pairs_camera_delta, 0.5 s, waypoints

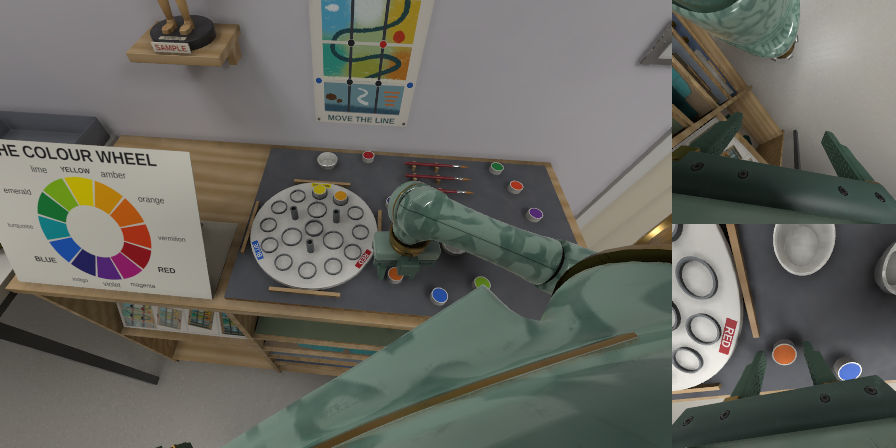R 123 100 629, -1 58 81, 100 -1 1, 51. L -327 459 559, -3 49 87, -77 54 -33, 110. Base. Head -30 55. Camera 1427, 0 -57 -82

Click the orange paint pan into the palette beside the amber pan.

R: position x=+0 y=+1 z=+2 grip=-40 | L: position x=+0 y=+0 z=+0 | base forward=+0 left=+0 turn_left=+0.0 | head pan=+0.1 tilt=+0.0
